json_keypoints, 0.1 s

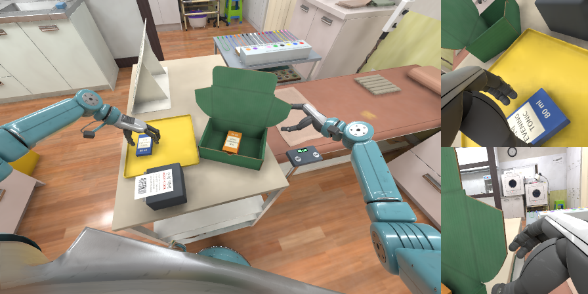R 625 -126 119, 3 82 -57, 94 17 29, 53, tips 15 13 124, 21 81 125, 4 81 126. L 479 400 31, 0 0 -100, -36 93 0, 80, tips 15 1 125, 21 -94 126, 4 -94 125. Base. Head 12 54. Camera 147 15 553, 57 12 -81, 21 -98 0
{"right": {"points": [621.7, -224.5, 187.0, 590.9, -132.0, 108.2, 659.3, -120.0, 128.9], "thumb": [14.7, 13.2, 124.2], "index": [21.4, 80.9, 125.5], "middle": [3.9, 80.5, 125.5]}, "left": {"points": [479.2, 400.7, 150.7, 460.6, 446.9, 30.6, 496.9, 354.0, 30.7], "thumb": [14.9, 1.0, 124.7], "index": [20.9, -93.8, 125.7], "middle": [4.0, -93.8, 125.3]}, "base": [0.0, 0.0, 0.000], "head": [0.208, 0.944]}

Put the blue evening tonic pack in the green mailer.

{"right": {"points": [621.6, -224.6, 187.1, 590.9, -132.0, 108.3, 659.2, -120.0, 129.1], "thumb": [14.8, 14.0, 124.1], "index": [21.4, 80.7, 125.5], "middle": [3.8, 80.3, 125.5]}, "left": {"points": [479.1, 400.6, 142.7, 461.6, 444.4, 22.7, 495.9, 356.6, 22.7], "thumb": [14.9, -2.0, 124.7], "index": [20.9, -90.8, 125.7], "middle": [4.0, -88.8, 125.3]}, "base": [0.0, -0.1, 0.000]}
